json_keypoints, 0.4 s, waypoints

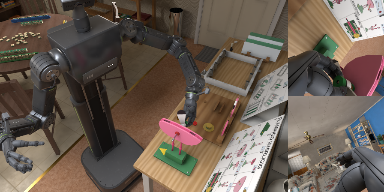R 346 -409 384, 67 70 -24, 73 -58 35, 81, tips 13 -10 103, 18 89 104, 3 90 105, -11 90 102, -24 88 86. L 534 139 217, 22 -97 0, -30 -7 95, 19, tips 13 -22 105, 20 -53 106, 6 -54 106, -8 -34 55, -18 -33 50. Base. Camera 868 -387 981, -54 47 -70, 69 73 -4
{"right": {"points": [265.3, -493.7, 412.8, 308.7, -380.0, 366.8, 382.6, -438.5, 402.0], "thumb": [12.5, -10.3, 103.3], "index": [17.8, 89.0, 104.3], "middle": [3.3, 89.6, 105.3], "ring": [-10.6, 89.9, 102.2], "little": [-23.6, 87.8, 85.8]}, "left": {"points": [507.3, 256.5, 217.3, 528.1, 138.1, 235.9, 539.8, 140.8, 199.0], "thumb": [13.2, -22.3, 104.6], "index": [19.8, -53.4, 105.5], "middle": [5.6, -53.9, 105.9], "ring": [-8.1, -34.0, 55.4], "little": [-17.9, -32.6, 50.1]}, "base": [0.0, 0.0, 0.000]}

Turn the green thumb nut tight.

{"right": {"points": [265.0, -493.1, 412.9, 308.6, -379.4, 367.0, 382.4, -438.0, 402.3]}, "left": {"points": [505.1, 254.9, 219.5, 522.5, 135.7, 223.7, 542.4, 140.3, 216.0], "thumb": [14.2, -39.3, 99.6], "index": [18.8, -47.4, 103.5], "middle": [4.6, -44.9, 101.9], "ring": [-8.1, -34.0, 51.3], "little": [-16.8, -32.9, 47.4]}, "base": [0.2, -0.5, 0.000]}
